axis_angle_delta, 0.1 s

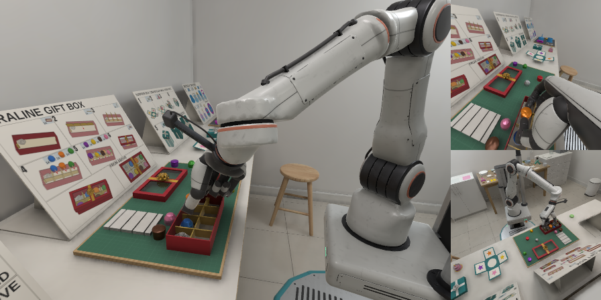R 519 266 56, 40 13 -91, 23 -97 -4, 12, tips 24 42 154, 25 88 156, 9 63 96, -14 58 85, -31 57 77. Base. Camera 280 673 358, 34 -88 -33, -93 -37 3

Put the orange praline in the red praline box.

position: 0.0 0.1 -0.2; rotation: 0.56 0.64 0.52 0.1; gripper: 0.8; thumb: 0.0 0.2 -0.1; index: 0.0 -0.3 -0.1; middle: 0.0 0.0 0.0; ring: 0.0 0.0 0.0; little: 0.0 0.0 0.0
base: 0.0 0.0 0.0
